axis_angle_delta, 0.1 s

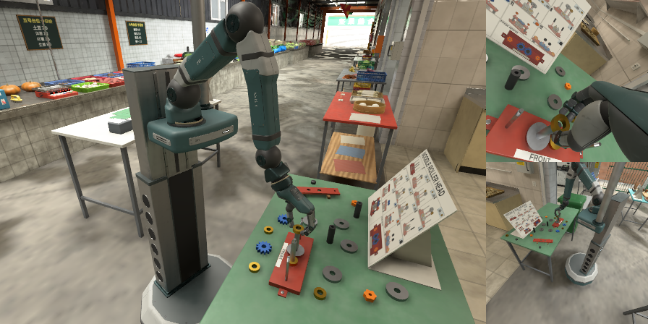R 536 47 122, 0 0 -100, 100 7 0, 27, tips 15 25 124, 24 68 125, 6 67 125. Base. Camera 855 -536 652, -62 65 -44, 72 69 1

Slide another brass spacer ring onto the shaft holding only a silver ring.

position: -0.1 0.1 -2.2; rotation: 0.80 0.02 0.61 0.1; gripper: 1.2; thumb: 0.1 0.8 -0.2; index: -0.1 -0.4 -0.1; middle: 0.0 -0.4 -0.1
